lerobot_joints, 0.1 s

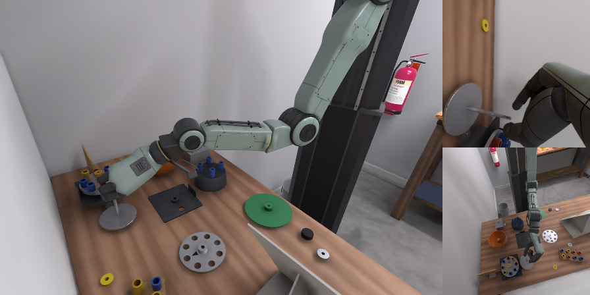R joints 34 15 85 -7 -40 -57, 625 -418 979, 10 -78 -62, 99 13 0, 16, tips 20 31 148, 20 80 150, 8 53 90, -13 48 80. Torso joints 783. Base. Camera 885 104 1401, -73 -49 -48, -57 82 3
{"j1.pos": 33.7, "j2.pos": 14.6, "j3.pos": 85.5, "j4.pos": -6.8, "j5.pos": -39.8, "j6.pos": -56.9, "grip.pos": 14, "thumb_x.pos": 19.6, "thumb_y.pos": 31.4, "thumb_z.pos": 148.4, "index_x.pos": 20.5, "index_y.pos": 80.3, "index_z.pos": 149.9, "middle_x.pos": 8.1, "middle_y.pos": 52.9, "middle_z.pos": 89.6, "ring_x.pos": -13.5, "ring_y.pos": 48.2, "ring_z.pos": 79.8, "t1.pos": 782.7, "forward.pos": 0.0, "left.pos": 0.0, "turn_left.pos": 0.0}

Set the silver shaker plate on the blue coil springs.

{"j1.pos": 33.9, "j2.pos": 14.5, "j3.pos": 85.2, "j4.pos": -5.8, "j5.pos": -39.4, "j6.pos": -58.0, "grip.pos": 14, "thumb_x.pos": 19.5, "thumb_y.pos": 31.3, "thumb_z.pos": 148.4, "index_x.pos": 20.4, "index_y.pos": 80.6, "index_z.pos": 149.9, "middle_x.pos": 8.1, "middle_y.pos": 52.9, "middle_z.pos": 89.6, "ring_x.pos": -13.4, "ring_y.pos": 48.2, "ring_z.pos": 79.9, "t1.pos": 782.6, "forward.pos": -0.2, "left.pos": 0.0, "turn_left.pos": 0.0}
